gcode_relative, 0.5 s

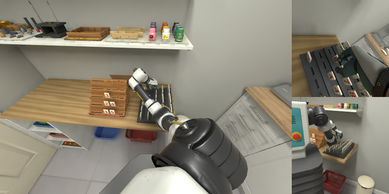R 459 -531 142, 2 -5 -100, -21 -98 4, 18, tips 15 30 125, 24 63 126, 6 63 125, -10 41 66, -22 39 59. Base. Head -45 46. Camera 50 -62 686, 49 -49 -72, -70 -71 0

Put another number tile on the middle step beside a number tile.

G91 G1 X-9.9 Y-30.5 Z-7.0 A-1.0 B-3.7 C-25.5 S18.0
